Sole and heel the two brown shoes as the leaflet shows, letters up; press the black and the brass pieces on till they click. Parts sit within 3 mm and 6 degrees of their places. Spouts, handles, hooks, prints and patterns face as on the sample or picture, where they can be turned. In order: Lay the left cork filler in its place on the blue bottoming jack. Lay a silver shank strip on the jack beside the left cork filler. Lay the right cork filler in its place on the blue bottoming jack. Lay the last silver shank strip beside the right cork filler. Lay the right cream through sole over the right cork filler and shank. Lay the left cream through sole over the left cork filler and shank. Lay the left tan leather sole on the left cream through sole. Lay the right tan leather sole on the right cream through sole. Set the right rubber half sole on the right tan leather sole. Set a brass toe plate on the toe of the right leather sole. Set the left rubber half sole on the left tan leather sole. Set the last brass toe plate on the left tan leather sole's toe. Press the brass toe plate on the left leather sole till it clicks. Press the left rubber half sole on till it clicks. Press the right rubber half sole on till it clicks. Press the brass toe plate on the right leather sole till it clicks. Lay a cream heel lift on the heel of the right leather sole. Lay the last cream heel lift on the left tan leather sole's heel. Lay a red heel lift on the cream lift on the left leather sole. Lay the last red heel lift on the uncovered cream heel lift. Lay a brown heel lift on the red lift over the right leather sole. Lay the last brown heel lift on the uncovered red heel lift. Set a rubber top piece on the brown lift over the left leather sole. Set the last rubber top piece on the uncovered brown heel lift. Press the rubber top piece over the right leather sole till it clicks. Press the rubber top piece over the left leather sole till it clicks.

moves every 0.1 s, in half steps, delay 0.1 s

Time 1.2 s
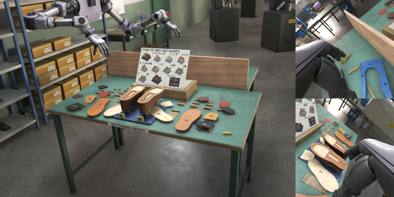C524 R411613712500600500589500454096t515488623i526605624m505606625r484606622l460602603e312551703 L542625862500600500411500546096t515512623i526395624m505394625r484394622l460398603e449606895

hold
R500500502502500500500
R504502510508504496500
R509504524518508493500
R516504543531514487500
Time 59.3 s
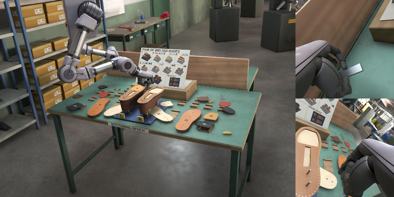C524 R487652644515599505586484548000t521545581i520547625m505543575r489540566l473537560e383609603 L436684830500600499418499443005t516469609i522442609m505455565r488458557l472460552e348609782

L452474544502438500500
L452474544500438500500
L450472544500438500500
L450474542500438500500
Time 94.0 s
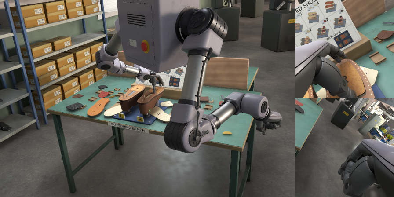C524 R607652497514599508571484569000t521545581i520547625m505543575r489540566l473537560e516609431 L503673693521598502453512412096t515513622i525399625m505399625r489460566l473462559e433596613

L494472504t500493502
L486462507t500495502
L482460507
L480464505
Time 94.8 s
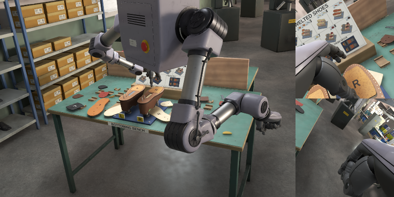C524 R607652497514599508571484569000t521545581i520547625m505543575r489540566l473537560e516609431 L499661694521598503453512413093t515507625i525399625m505399625r489460566l473462559e425581620

hold
Lt505498501i500498499
Lt533477500i501490497m500491499r500501507l500500502
Lt556448487i503472486m500476496r500492534l501501514
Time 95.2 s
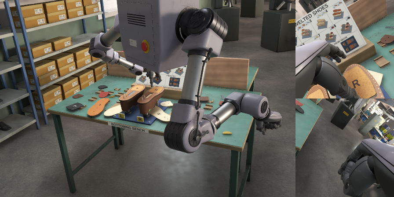C524 R607652497514599508571484569000t521545581i520547625m505543575r489540566l473537560e516609431 L499662694521598502453512413092t518505625i526398625m505399625r489460566l473462559e425581620

Lt552423467i504465477m500460486r497450553l496478540
Lt516415453i504470476m500463483r492406532l487435537
Lt488437462r491405497l483419512
Lt480467480m500488490r494441477
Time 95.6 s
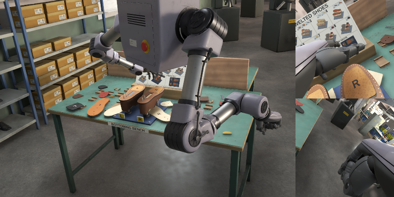C524 R607652497514599508571484569000t521545581i520547625m505543575r489540566l473537560e516609431 L499662694521598502453512413045t577419587i530361601m505357611r484393620l466423605e425581620

Lt488490496i500502502m500496496
Lt496506506i498520518m500519512r500503503l499496497
Lt492521512i494552530m500567518r504544521l505521512
Lt482534511i491584523m500598486r508589505l512558510
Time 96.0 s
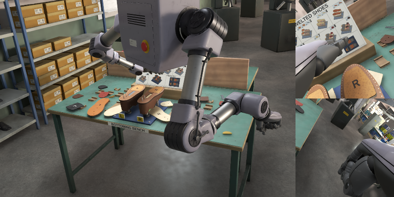C524 R607652497514599508571484569000t521545581i520547625m505543575r489540566l473537560e516609431 L499662694521598502453512413022t559403580i529369609m505362614r481361603l457383590e425581620

Lt469544502i493573509m500581459r507590466l516576479
Lt471537495i496543498m500540456r504558449l511556458
Lt479524492i499515497r501518463
Lt489512496i500504499m500502493r500503488
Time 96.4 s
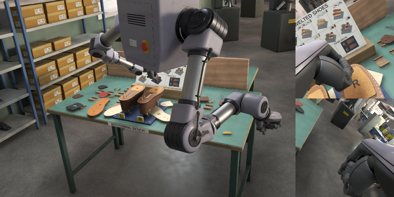C524 R607652497514599508571484569000t521545581i520547625m505543575r489540566l473537560e516609431 L499662694521598503453512413000t529449585i521448626m505456581r489459575l473462569e425581620

Lt496504498i500504499m500500495r500500494l500500495
L502502506504500500500t498502499i500503499m500500496
L507508516508500502500
L513518531514500507500
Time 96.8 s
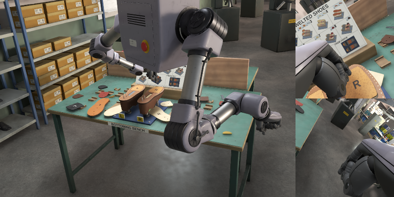C524 R607652497514599508571484569000t521545581i520547625m505543575r489540566l473537560e516609431 L499662696520598505453514413000t521456581i520452625m505456575r489460566l473462560e427584619

L520524543520498509500t500500499
L522526547522496509500
L522524543520498509500
L515526533516498507500
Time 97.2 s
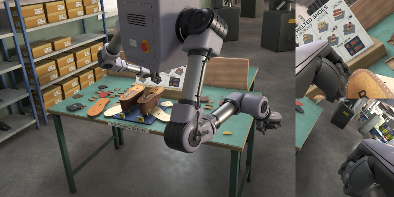C524 R607652497514599508571484569000t521545581i520547625m505543575r489540566l473537560e516610432 L503667705515597517453522415000t521456580i520453625m505457575r489460566l473462560e435596615

L507530516
L502530502
L500524500
L500514500
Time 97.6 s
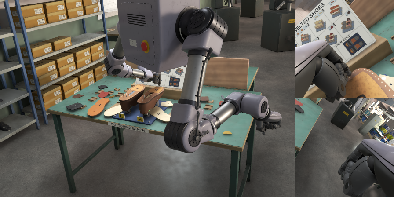C524 R607652497514599508571484569000t521545581i520547625m505543575r489540566l473537560e516610432 L504673708512597522453526415000t521456580i520453625m505457575r489460566l473462560e444604613

L498508498
L498502496
L496500496i500502499
L496500494
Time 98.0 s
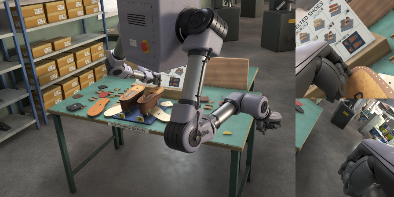C524 R607652497514599508571484569000t521545581i520547625m505543575r489540566l473537560e516609431 L504674707513597523453526416000t521456580i520452625m505457575r489460566l473462560e446605612

hold
L498500496
L498500496
L496500494
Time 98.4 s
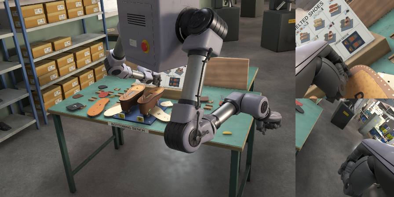C524 R607652497514599508571484569000t521545581i520547625m505543575r489540566l473537560e516609431 L503674706512597523453526416000t521456580i520454624m505457575r489460566l473462560e444605612

hold
L498494498
L500482502
L502468502i500501500
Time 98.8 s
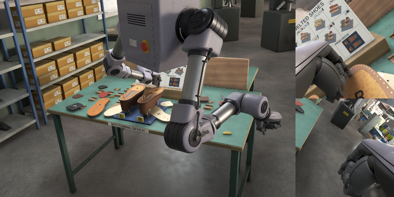C524 R607652497514599508571484569000t521545581i520547625m505543575r489540566l473537560e516609431 L503673706512597523453526416000t521456580i520454624m505457575r489460566l473462560e443604612

L502452500
L500446498i500499500
L498454498i500498501
L498468498i500498501
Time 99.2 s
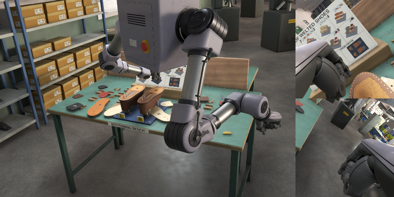C524 R607652497514599508571484569000t521545581i520547625m505543575r489540566l473537560e516609431 L503662706512597523453526415000t521456580i520454624m505457575r489460566l473462560e435596616

Li500499500
L500496500
hold
L500500500
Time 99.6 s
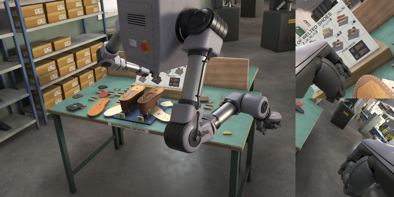C524 R607652497514599508571484569000t521545581i520547625m505543575r489540566l473537560e516609431 L503660706512597523453526415000t521456580i520455624m505457575r489460566l473462560e434594617

Rt499500502i500503501
Rt499498517i502517504
Rt496481538i503532505
Rt495457541i504549500
Rt495447525
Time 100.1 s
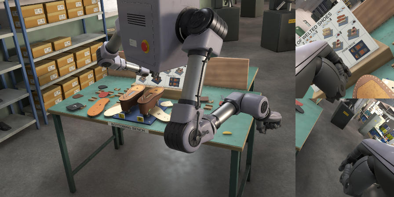C524 R607652497514599508571484569000t520542598i522563628m505543575r489540566l473537560e516609431 L503660705512597523453526415000t521456580i520455624m505457575r489460566l473462560e434594617

Rt497460506
Rt499482498i501511497
Rt500493498
hold
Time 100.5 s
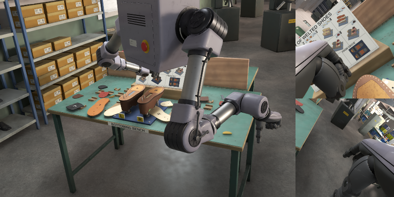C524 R607652497514599508571484569066t515491624i525601626m505543575r489540566l473537560e516609431 L503661705512597523453526415000t521456580i520455624m505457575r489460566l473462560e434594617

B501500501
B505501507
B511502516
B518503526
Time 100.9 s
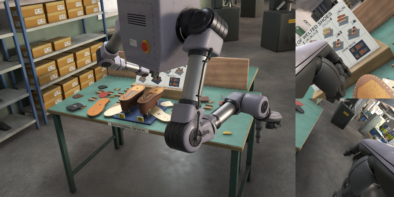C524 R607652498514599508571484569071t515488623i526605625m505543575r489540566l473537560e517609432 L502661706512597523454526415000t521456580i520455624m505457575r489460566l473462560e434594617

B525503534
B531504542
B538506551
B543507559
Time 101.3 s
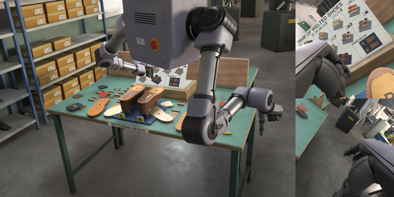C524 R616652515513599510563484576071t515488623i526605625m505543575r489540566l473537560e533609441 L491661711510597524462526411000t521456580i520455624m505457575r489460566l473462560e432594616

B546508564
B550509571
B554511575
B557511578
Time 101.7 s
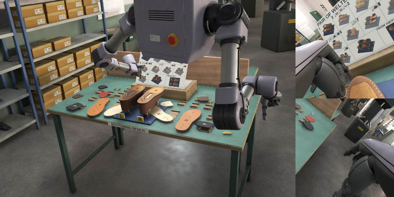C524 R628652551511599512548485586071t515488623i526605625m505543575r489540566l473537560e561610462 L468661720505597525480526405000t521456580i520455624m505457575r489460566l473462560e428594615

B559511581
B558511582
B558512582
B557511580
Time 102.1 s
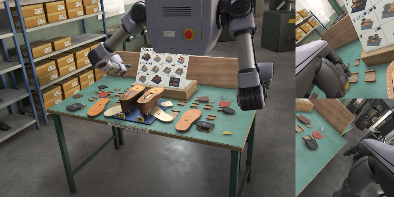C524 R634652599508599514526485595071t515488623i526605625m505543575r489540566l473537560e590610496 L438661724499597526503526403000t521456580i520455624m505457575r489460566l473462560e424593613

B556510578
B555510576
B552510572
B548509567
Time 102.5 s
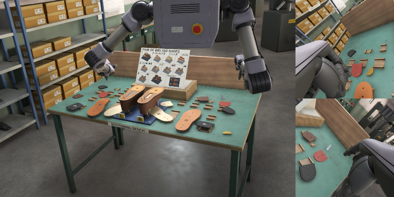C524 R628652645504599515503485599071t515488623i526605625m505543575r489540566l473537560e609610535 L408661721493597525526526407000t521456580i520455624m505457575r489460566l473462560e421593609

B544508561
B538506553
B532505545
B527504537
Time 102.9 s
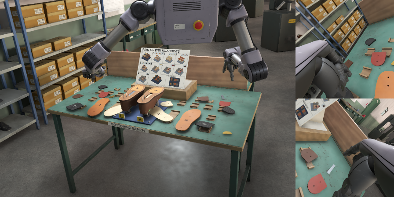C524 R615652680501599516484484598071t515488623i526605625m505543575r489540566l473537560e618610568 L385660714489597523542526413000t521456580i520455624m505457575r489460566l473462560e419594606

B520503528
B513502519
B507501510
hold
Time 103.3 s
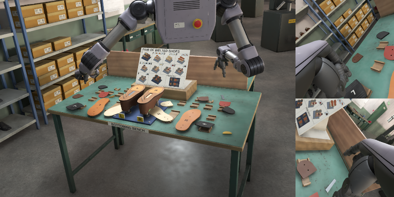C524 R607652697500599516475484596071t515488623i526605625m505543575r489540566l473537560e620610586 L374660708487597522551526418000t521456580i520455624m505457575r489460566l473462560e418594605

hold
hold
hold
hold
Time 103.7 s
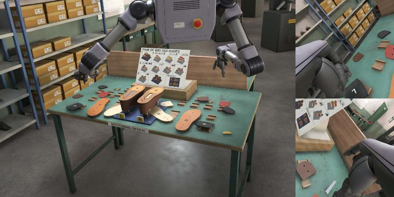C524 R607652696499599516475484596071t515488623i526605625m505543575r489540566l473537560e620609585 L374661708486597522551526418000t521456580i520455624m505457575r489460566l473462560e418594605

R504512508498492500500t500508502i500498501 L518498495500504500500
R509526518498482500500t500512502i499494501 L538496490498508500500
R517540531496474500500t500514501i499491501 L561496487498512500500
R520552541494466500500t500512496i499490500 L579494483498518498500
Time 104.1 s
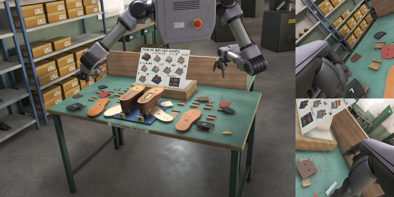C524 R608656699498599515467486593060t515497625i525600626m505543575r489540566l473537560e625609588 L380660707487597522547525416000t521456580i520455624m505457575r489460566l473462560e418592603

R526566549494456498500t500510492i499490499 L595492478496522498500
R530572553492452496500t500509488i499490494 L603490474496524500500
R532576557492448496500t500509487i499490489 L609490473496524500500
R529576559492448498500t500510491i499490486 L609490475496524498500
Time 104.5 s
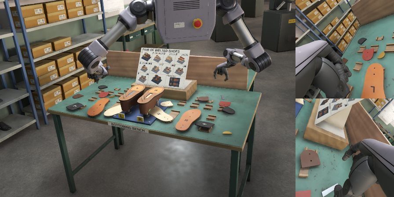C524 R614671710497600508438492578038t515511615i524586622m505543575r489540566l473537560e637611606 L401658702490597521533523409000t521456580i520455624m505457575r489460566l473462560e417588595

R529578559494448496500t500511495i499491489 L611490473494526498500
R527576559494448496500t500511499i499491495 L613490473494526498500
R524568549494454496500t500510500i499490499 L611490475496526500500
R520556543496460494500t500509500i499489500 L613490475496526500500
